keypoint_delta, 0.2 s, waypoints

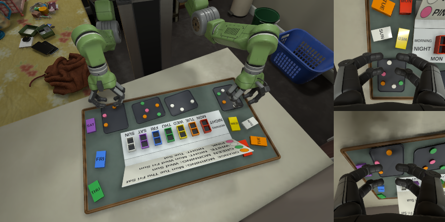R -222 593 365, 3 96 -28, 99 1 14, 25, tips 18 -21 130, 18 20 131, -18 20 131, -18 -20 131. L 305 593 373, 6 96 -27, -97 0 -24, 25, tips 18 21 131, 18 -20 131, -18 -20 131, -18 20 131. Base. Camera 666, 0 87 49, 100 0 0

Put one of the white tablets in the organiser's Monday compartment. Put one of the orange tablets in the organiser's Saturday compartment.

R500508500495499500504499501t500500500i500500500m500500500r500500500 L500508499496500499505499502t500500500i500500500m500500500r500500500 B500500500
